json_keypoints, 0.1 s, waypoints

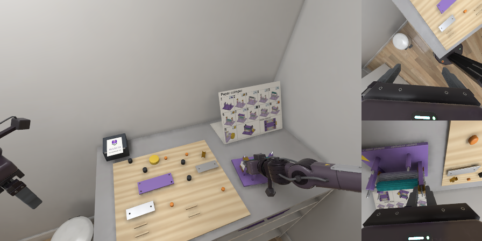R 478 -468 107, 69 -13 -72, 17 98 -1, 19. L 453 270 351, 0 0 -100, -71 -70 0, 110. Base. Camera 136 -29 740, 73 -25 -64, -32 -95 0
{"right": {"points": [395.7, -453.1, 193.2, 474.7, -487.2, 107.4, 481.4, -449.2, 107.2]}, "left": {"points": [453.4, 270.4, 471.2, 406.5, 224.7, 351.5, 499.4, 315.6, 350.9]}, "base": [0.0, 0.0, 0.000]}

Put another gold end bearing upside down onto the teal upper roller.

{"right": {"points": [394.5, -451.7, 181.4, 475.2, -481.5, 96.5, 480.4, -452.2, 96.3]}, "left": {"points": [453.5, 270.5, 471.0, 406.5, 224.9, 351.2, 499.2, 316.1, 350.8]}, "base": [0.0, -0.1, -0.001]}
